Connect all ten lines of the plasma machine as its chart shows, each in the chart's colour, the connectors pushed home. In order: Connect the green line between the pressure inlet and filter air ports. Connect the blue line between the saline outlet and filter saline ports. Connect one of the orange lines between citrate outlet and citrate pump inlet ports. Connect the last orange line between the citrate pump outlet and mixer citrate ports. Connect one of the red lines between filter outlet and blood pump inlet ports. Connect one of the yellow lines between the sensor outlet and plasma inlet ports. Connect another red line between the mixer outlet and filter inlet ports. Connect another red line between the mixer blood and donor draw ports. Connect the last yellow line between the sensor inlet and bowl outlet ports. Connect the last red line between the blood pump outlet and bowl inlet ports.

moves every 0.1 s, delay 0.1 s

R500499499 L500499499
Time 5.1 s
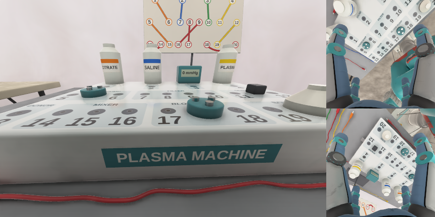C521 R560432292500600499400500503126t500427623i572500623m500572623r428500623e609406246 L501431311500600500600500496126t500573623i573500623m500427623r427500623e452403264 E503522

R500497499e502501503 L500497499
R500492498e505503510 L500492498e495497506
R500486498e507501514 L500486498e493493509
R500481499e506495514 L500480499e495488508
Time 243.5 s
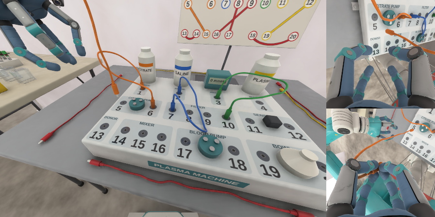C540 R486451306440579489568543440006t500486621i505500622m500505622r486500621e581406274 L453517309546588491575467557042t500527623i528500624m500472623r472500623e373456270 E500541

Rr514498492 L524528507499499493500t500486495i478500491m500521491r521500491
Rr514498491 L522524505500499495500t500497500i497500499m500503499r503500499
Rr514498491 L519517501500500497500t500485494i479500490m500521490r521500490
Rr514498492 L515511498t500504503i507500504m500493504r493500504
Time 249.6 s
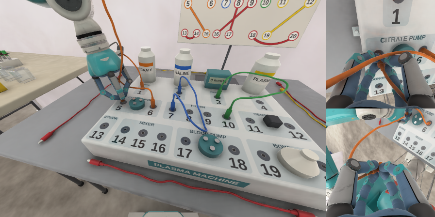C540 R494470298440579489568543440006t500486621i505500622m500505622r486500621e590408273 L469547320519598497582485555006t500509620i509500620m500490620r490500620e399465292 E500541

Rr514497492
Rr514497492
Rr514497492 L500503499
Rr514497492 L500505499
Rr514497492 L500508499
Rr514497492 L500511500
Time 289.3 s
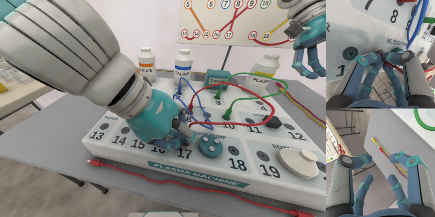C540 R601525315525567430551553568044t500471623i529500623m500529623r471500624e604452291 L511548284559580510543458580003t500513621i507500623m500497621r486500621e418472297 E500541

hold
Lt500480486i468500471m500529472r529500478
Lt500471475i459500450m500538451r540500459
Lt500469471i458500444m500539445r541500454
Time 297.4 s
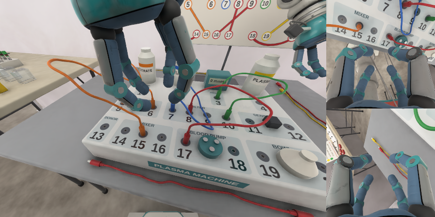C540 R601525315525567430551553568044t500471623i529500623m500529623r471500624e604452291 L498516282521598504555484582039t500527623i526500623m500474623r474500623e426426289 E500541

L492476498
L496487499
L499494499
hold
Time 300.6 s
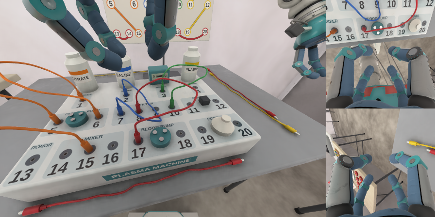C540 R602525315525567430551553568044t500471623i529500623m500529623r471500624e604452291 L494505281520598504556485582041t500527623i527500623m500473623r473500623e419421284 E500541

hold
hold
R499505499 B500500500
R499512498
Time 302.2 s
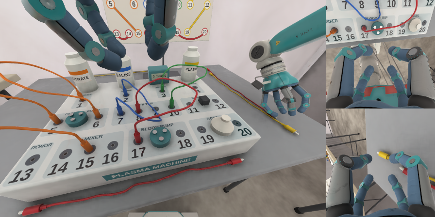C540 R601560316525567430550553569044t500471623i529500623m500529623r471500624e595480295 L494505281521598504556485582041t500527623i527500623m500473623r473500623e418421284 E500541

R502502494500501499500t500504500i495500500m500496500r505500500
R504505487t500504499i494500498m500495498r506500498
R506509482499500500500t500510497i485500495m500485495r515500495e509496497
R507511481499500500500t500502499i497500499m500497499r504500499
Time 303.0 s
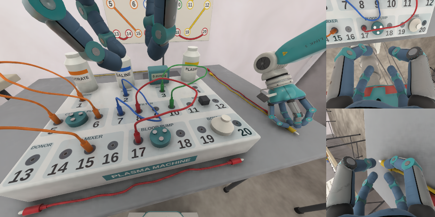C540 R604567307525566429551553568023t500480621i517500620m500517620r484500620e599481293 L494505281520598504556485582041t500527623i527500623m500473623r473500623e418421284 E500541

hold
Ri505500502m500504502
Rt500505500i498500501m500498501r505500500
hold
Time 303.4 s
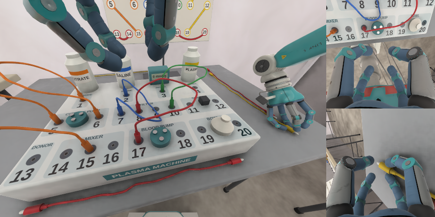C540 R604568307525566429551553568031t500476623i519500622m500520622r477500623e600483292 L494505281521598504556485582041t500527623i527500623m500473623r473500623e419421284 E500541

R501502498t500505500i498500501m500498501r505500500
Rt500505500i497500501m500498501r505500500
Rt500505500i503500501m500503501r505500500
Rt500505500r505500500
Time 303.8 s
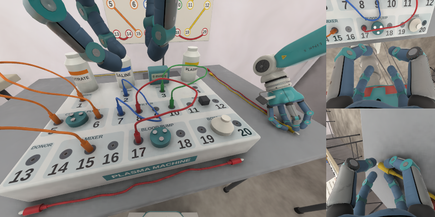C540 R604569307525566430551553568022t500482623i516500622m500517622r482500623e600483292 L494505281521598504556485582041t500527623i527500623m500473623r473500623e419421284 E500541

Rt500505500r506500500
Rt500505500i503500501r506500500
Rt500505500r506500500
Rt500505500r506500499
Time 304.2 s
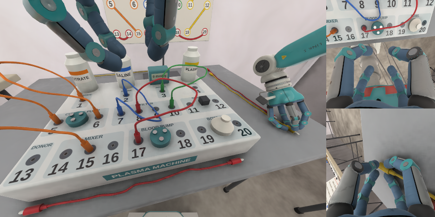C540 R604569307525566430551553568015t500488623i516500622m500517622r488500624e600483292 L494505281521598504556485582041t500527623i527500623m500473623r473500623e419421284 E500541

Rt500505500r506500499
Rt500505499r506500499
Rt500502498i500500501m500500501r503500498
Rt500503497i497500499m500498499r506500496
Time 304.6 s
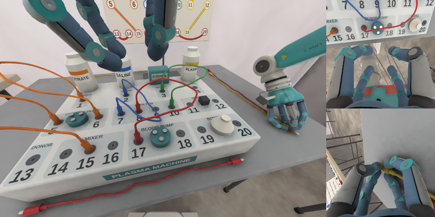C540 R604569307525566430551553568011t500493624i516500622m500517622r493500624e600483292 L494505281521598504556485582041t500527623i527500623m500473623r473500623e419421284 E500541

hold
Rr505500497
Rt500503499m500498500
hold
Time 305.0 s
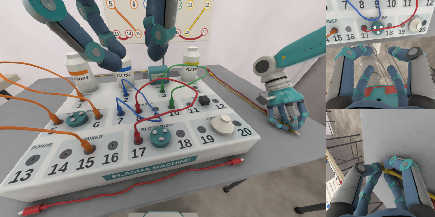C540 R604569307525566430551553568010t500493623i516500622m500517621r494500623e600483292 L494505281521598504556485582041t500527623i527500623m500473623r473500623e419421284 E500541

Rr504500498
hold
hold
Rt500502498
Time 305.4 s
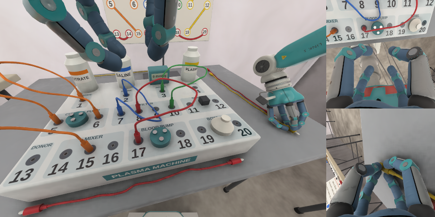C540 R604569307525566430551553568010t500493623i516500622m500516622r493500623e600483292 L494505281521598504556485582041t500527623i527500623m500473623r473500623e419421284 E500541

hold
hold
hold
hold
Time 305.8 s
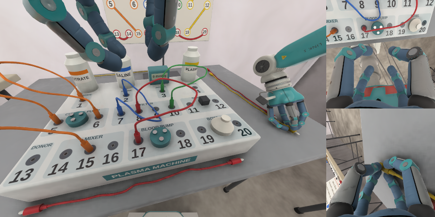C540 R604569307525566430551553568010t500493622i516500622m500516622r494500623e600483292 L494505281521598504556485582041t500527623i527500623m500473623r473500623e419421284 E500541

Rr503500498
hold
hold
Rt500502499
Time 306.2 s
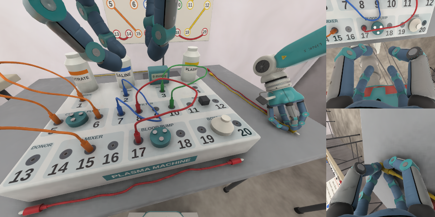C540 R604569307525566430551553568010t500493622i516500622m500516622r493500623e600483292 L494505281521598504556485582041t500527623i527500623m500473623r473500623e419421284 E500541

hold
hold
hold
hold
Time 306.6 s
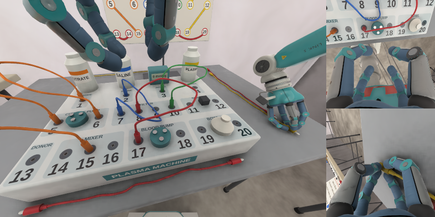C540 R604569307525566430551553568010t500493622i516500622m500516622r493500623e600483292 L494505281521598504556485582041t500527623i527500623m500473623r473500623e419421284 E500541

hold
hold
hold
hold
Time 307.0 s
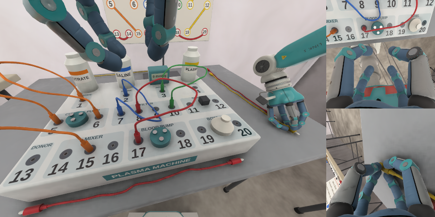C540 R604569307525566430551553568010t500493622i516500622m500516622r493500623e600483292 L494505281521598504556485582041t500527623i527500623m500473623r473500623e419421284 E500541

Rr503500498
hold
hold
hold
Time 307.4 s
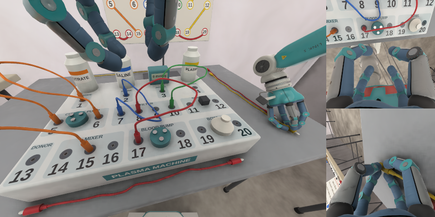C540 R604569307525566430551553568010t500493622i516500622m500516622r493500622e600483292 L494505281521598504556485582041t500527623i527500623m500473623r473500623e419421284 E500541

Rt500501499
hold
hold
hold
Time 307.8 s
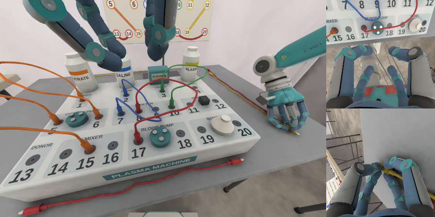C540 R604569307525566430551553568011t500492622i516500622m500516622r493500622e600483292 L494505281521598504556485582041t500527623i527500623m500473623r473500623e419421284 E500541

hold
hold
hold
hold
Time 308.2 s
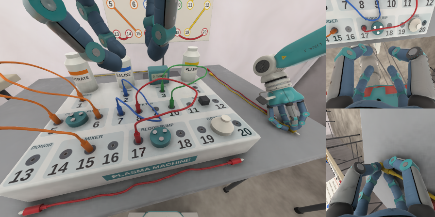C540 R604569307525566430551553568011t500492622i516500622m500516622r493500622e600483292 L494505281521598504556485582041t500527623i527500623m500473623r473500623e419421284 E500541

hold
hold
hold
Rr502500499
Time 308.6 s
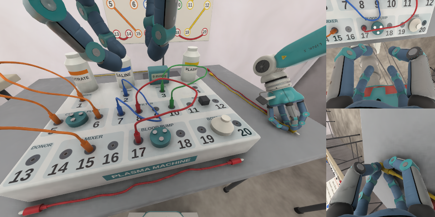C540 R604569307525566430551553568011t500492622i516500622m500516622r493500622e600483292 L494505281521598504556485582041t500527623i527500623m500473623r473500623e419421284 E500541

hold
hold
hold
hold
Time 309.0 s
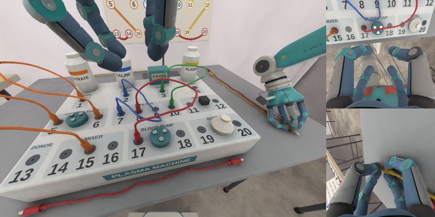C540 R604569307525566430551553568011t500492622i516500622m500516622r493500622e600483292 L494505281521598504556485582041t500527623i527500623m500473623r473500623e419421284 E500541

hold
hold
hold
hold
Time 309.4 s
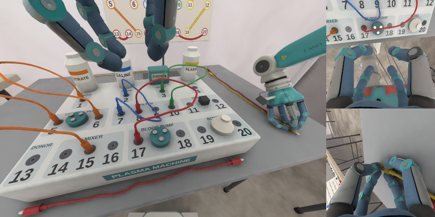C540 R604569307525566430551553568011t500492622i516500622m500516622r493500622e600483292 L494505281521598504556485582041t500527623i527500623m500473623r473500623e419421284 E500541

hold
hold
hold
hold
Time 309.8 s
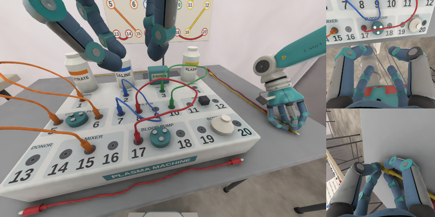C540 R604569307525566430551553568011t500492622i516500622m500516622r493500622e600483292 L494505281521598504556485582041t500527623i527500623m500473623r473500623e419421284 E500541

hold
hold
hold
hold
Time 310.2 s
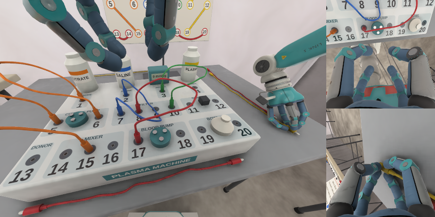C540 R604569307525566430551553568011t500492622i516500622m500516622r493500622e600483292 L494505281521598504556485582041t500527623i527500623m500473623r473500623e419421284 E500541

hold
hold
hold
hold
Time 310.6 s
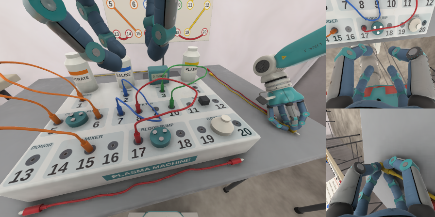C540 R604569307525566430551553568011t500492622i516500622m500516622r493500622e600483292 L494505281521598504556485582041t500527623i527500623m500473623r473500623e419421284 E500541

hold
hold
hold
hold
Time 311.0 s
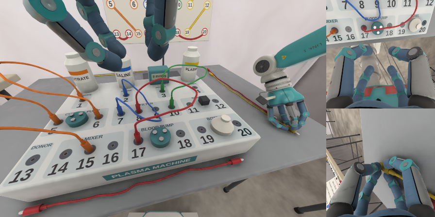C540 R604569307525566430551553568011t500492622i516500622m500516622r493500622e600483292 L494505281521598504556485582041t500527623i527500623m500473623r473500623e419421284 E500541

hold
hold
hold
hold
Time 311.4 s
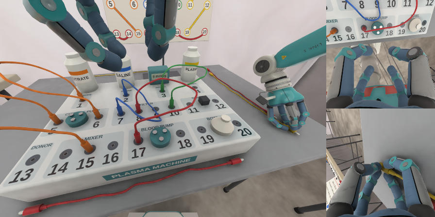C540 R604569307525566430551553568011t500492622i516500622m500516622r493500622e600483292 L494505281521598504556485582041t500527623i527500623m500473623r473500623e419421284 E500541

hold
hold
hold
hold
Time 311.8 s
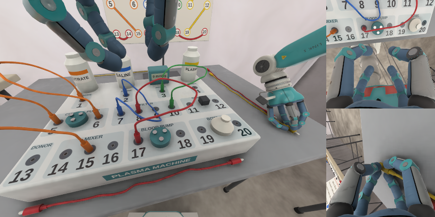C540 R604569307525566430551553568011t500492622i516500622m500516622r493500622e600483292 L494505281521598504556485582041t500527623i527500623m500473623r473500623e419421284 E500541

hold
hold
hold
hold
